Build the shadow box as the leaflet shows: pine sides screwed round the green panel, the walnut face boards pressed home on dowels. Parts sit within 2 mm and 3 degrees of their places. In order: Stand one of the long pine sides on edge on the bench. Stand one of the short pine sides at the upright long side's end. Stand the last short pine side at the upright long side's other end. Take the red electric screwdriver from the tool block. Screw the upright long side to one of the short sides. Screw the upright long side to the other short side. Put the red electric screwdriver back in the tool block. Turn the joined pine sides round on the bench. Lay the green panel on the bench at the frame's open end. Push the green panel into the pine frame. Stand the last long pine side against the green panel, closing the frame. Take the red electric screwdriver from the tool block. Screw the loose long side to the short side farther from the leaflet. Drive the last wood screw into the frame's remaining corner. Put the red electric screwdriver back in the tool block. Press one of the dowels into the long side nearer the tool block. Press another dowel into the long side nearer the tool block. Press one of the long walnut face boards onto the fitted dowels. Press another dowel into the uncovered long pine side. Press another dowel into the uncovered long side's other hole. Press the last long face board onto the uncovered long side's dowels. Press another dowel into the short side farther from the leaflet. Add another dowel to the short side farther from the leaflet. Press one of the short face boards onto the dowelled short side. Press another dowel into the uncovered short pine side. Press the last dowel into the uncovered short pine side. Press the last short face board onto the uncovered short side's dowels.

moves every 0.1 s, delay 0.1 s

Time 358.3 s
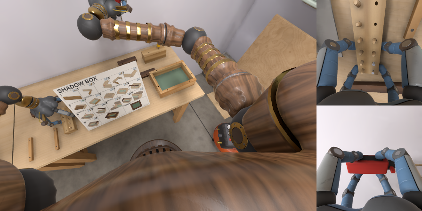C565 R450568431515500599430571511056t500463677i536500677m499539677r462501677e541589369 L351680321516598508472513405087t500552678i554499678m501446678r449501678e333592212

Rt498530484m514454470 L502499499
Rt498530484 Li492508498m493508499
Rt498530484 Lt500495499i494504499m496506499r507496499
Rt498530484 Lt500498500i498502500m498502500r502498500
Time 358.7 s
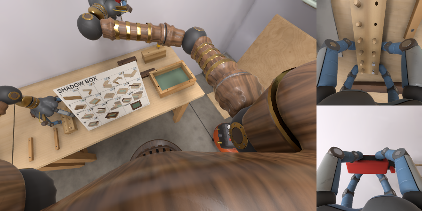C565 R450568431515500599430571511056t500463677i536500677m499539677r462501677e541589369 L351680321516598508472513405087t500552678i554499678m501446678r449501678e333592212

Rt498530484 Lt500501500i501500500m500500499r499500500
Rt498530484 Lt500501500m500499500r499500500
Rt498530484 Lt500502500i502501500m499498500r498500500
Rt498530484 Lt500503500i502501500m499498500r497499500
